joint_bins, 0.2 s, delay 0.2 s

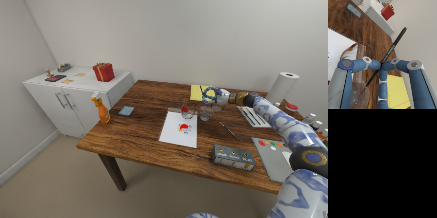R joints 29 60 66 62 22 50 -14, 707 226 189, 26 93 -26, 93 -16 33, 3, tips 0 -13 132, 7 5 133, -6 5 133. Torso joints 292. Base. Camera 19 186 580, 72 32 -61, 40 -91 0

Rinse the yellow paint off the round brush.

131 135 128 136 128 122 118 0 128 128 128 128 128 128 128 128 128 128 128 128 128
